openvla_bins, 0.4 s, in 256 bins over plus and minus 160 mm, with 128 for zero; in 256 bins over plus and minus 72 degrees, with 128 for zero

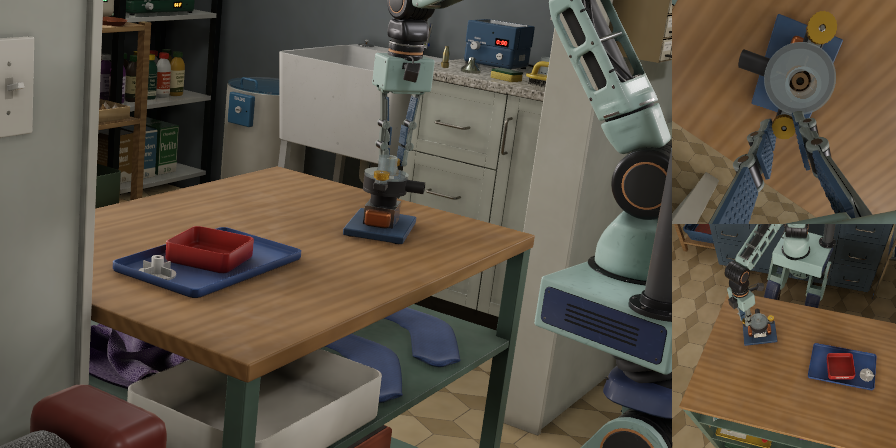R 106 -130 2074, -10 95 29, -93 2 -38, 24. Base. Camera 1469, 10 -95 -28

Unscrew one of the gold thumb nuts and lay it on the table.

128 128 128 137 47 104 26 128 128 128
